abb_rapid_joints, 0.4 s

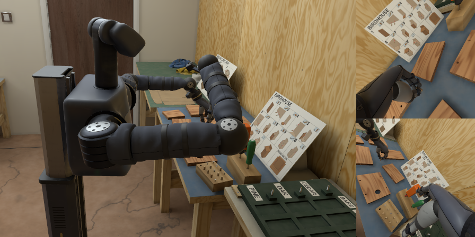R joints 98 10 -68 104 74 -88 53, 444 102 303, 0 0 -100, 77 64 0, 96, tips 15 -12 123, 21 106 124, 4 106 125, -13 107 122, -28 104 102. L joints -20 79 19 91 94 -55 -23, 473 541 72, 0 -1 -100, -96 28 0, 0, tips 15 -40 124, 24 -55 126, 6 -53 126, -10 -41 63, -21 -39 57. Torso joints 635. Base. Camera 209 -950 723, 7 92 -39, 100 -5 6
T_ROB_R: MoveAbsJ [98.1,10.4,-68.5,104.2,73.5,-88.5,52.5], vmax, fine, tool0;
T_ROB_R: g_MoveTo 96.0;
T_ROB_R: Set_thumb [15.0,-12.1,123.1];
T_ROB_R: Set_index [21.1,105.7,124.2];
T_ROB_R: Set_middle [4.0,106.4,125.3];
T_ROB_R: Set_ring [-12.5,106.8,121.6];
T_ROB_R: Set_little [-28.2,104.4,102.2];
T_ROB_L: MoveAbsJ [-19.8,78.8,19.4,90.9,93.5,-54.9,-23.2], vmax, fine, tool0;
T_ROB_L: g_MoveTo 0.0;
T_ROB_L: Set_thumb [15.3,-40.0,124.4];
T_ROB_L: Set_index [24.4,-54.6,126.0];
T_ROB_L: Set_middle [6.5,-53.3,125.5];
T_ROB_L: Set_ring [-9.7,-41.0,62.9];
T_ROB_L: Set_little [-21.3,-39.2,56.7];
Set_torso [634.6];
Set_base [0.0,0.0,0.0];

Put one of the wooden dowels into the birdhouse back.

T_ROB_R: MoveAbsJ [98.2,10.4,-68.4,104.1,73.6,-88.5,52.5], vmax, fine, tool0;
T_ROB_R: Set_thumb [14.9,-12.0,123.1];
T_ROB_R: Set_index [21.1,105.6,124.3];
T_ROB_R: Set_middle [3.9,106.3,125.3];
T_ROB_R: Set_ring [-12.6,106.7,121.6];
T_ROB_R: Set_little [-28.2,104.3,102.2];
T_ROB_L: MoveAbsJ [-7.2,84.4,1.9,78.3,97.3,-48.2,-19.8], vmax, fine, tool0;
T_ROB_L: Set_thumb [15.4,-42.5,123.3];
T_ROB_L: Set_index [23.8,-53.3,125.3];
T_ROB_L: Set_middle [6.4,-52.0,125.0];
T_ROB_L: Set_ring [-9.9,-40.5,63.3];
T_ROB_L: Set_little [-21.1,-39.1,56.5];
Set_torso [633.0];
